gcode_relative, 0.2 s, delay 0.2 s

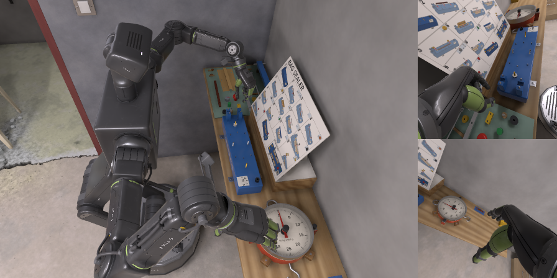R 342 -478 429, 0 0 -100, 100 0 0, 96, tips 15 -12 123, 21 106 124, 4 106 125, -13 107 122, -28 104 102. L 456 265 126, -17 -19 -97, -74 67 0, 11, tips 15 -28 125, 15 -65 126, 6 -43 74, -10 -40 66, -21 -39 59. Base. Camera 233 -730 1095, 5 62 -79, 100 -5 3

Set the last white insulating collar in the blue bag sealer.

T2 G91 G1 X19.3 Y13.3 Z-14.8 A-0.1 B0.2 C8.5 S10.9
